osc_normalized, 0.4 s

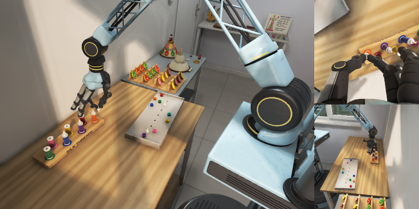R 741 143 140, 1 8 -100, 29 95 8, 0, tips 0 -13 176, 30 95 175, 0 11 178, -30 103 173. Camera 94 637 713, 44 -69 -58, -81 -58 6

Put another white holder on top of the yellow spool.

[0.207, 0.550, -0.005, -0.005, 0.006, 0.036, 1.00, 0.000, 0.000, 0.000, 0.000, 0.000, 0.000, 0.000, 0.000, 0.000, 0.000, 0.000, 0.000]
